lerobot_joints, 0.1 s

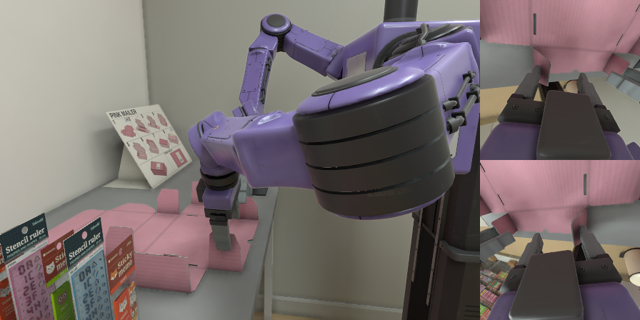R joints 124 22 38 125 -69 -25 89, 370 -33 73, 2 37 -93, -5 -93 -37, 75. L joints 67 65 94 127 -74 -76 78, 378 136 73, -2 -37 -93, -5 -93 37, 75. Torso joints 756. Base. Camera 267 736 358, 14 -96 -23, -99 -14 -1
{"right_j1.pos": 124.1, "right_j2.pos": 22.3, "right_j3.pos": 37.9, "right_j4.pos": 125.1, "right_j5.pos": -69.3, "right_j6.pos": -25.0, "right_j7.pos": 89.1, "right_grip.pos": 80, "left_j1.pos": 67.4, "left_j2.pos": 64.9, "left_j3.pos": 94.2, "left_j4.pos": 127.5, "left_j5.pos": -74.4, "left_j6.pos": -76.1, "left_j7.pos": 78.0, "left_grip.pos": 79, "t1.pos": 755.7, "forward.pos": 0.0, "left.pos": 0.0, "turn_left.pos": 0.0}

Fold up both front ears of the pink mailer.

{"right_j1.pos": 130.2, "right_j2.pos": 20.2, "right_j3.pos": 38.5, "right_j4.pos": 127.2, "right_j5.pos": -63.8, "right_j6.pos": -32.3, "right_j7.pos": 92.4, "right_grip.pos": 73, "left_j1.pos": 74.6, "left_j2.pos": 62.4, "left_j3.pos": 94.2, "left_j4.pos": 127.9, "left_j5.pos": -69.4, "left_j6.pos": -90.5, "left_j7.pos": 79.6, "left_grip.pos": 79, "t1.pos": 756.3, "forward.pos": 0.0, "left.pos": 0.0, "turn_left.pos": 0.0}
